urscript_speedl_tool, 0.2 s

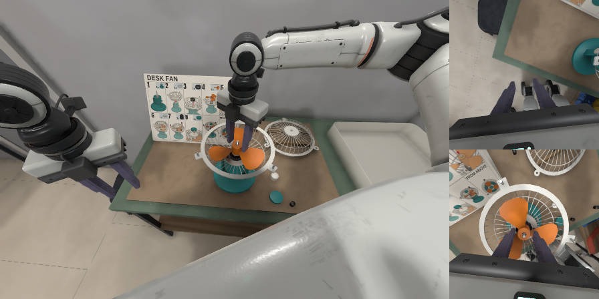R 43 370 324, 1 100 0, 75 -1 -66, 49. L -259 360 164, 0 100 0, 91 0 42, 49. Base. Head -21 51. Camera 580, 0 78 63, 100 0 0

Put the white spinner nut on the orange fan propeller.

speedl(in_tool([0.006, 0.008, -0.063, 0.03, 0.04, -0.09]), a=5) # right
rq_move(170) # right
speedl(in_tool([0.000, 0.000, 0.000, 0.00, 0.00, 0.00]), a=5) # left
rq_move(158) # left
set_base([0.000, 0.000, 0.00])
set_head([0.00, 0.00])
